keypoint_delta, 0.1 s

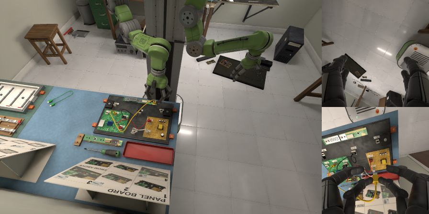R -18 616 458, -6 98 -19, 94 -1 -35, 44, tips 18 -30 130, 18 30 131, -18 13 145, -18 -13 144. L 517 650 673, 22 96 14, -95 25 -20, 126, tips 18 74 147, 18 -74 147, -18 -74 147, -18 74 147. Base. Camera 825, 1 83 55, 100 -1 0

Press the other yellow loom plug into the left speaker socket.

R511545532502497484496497493i500499499m500483492r500518492 L500500500499500501499499501 B500500500
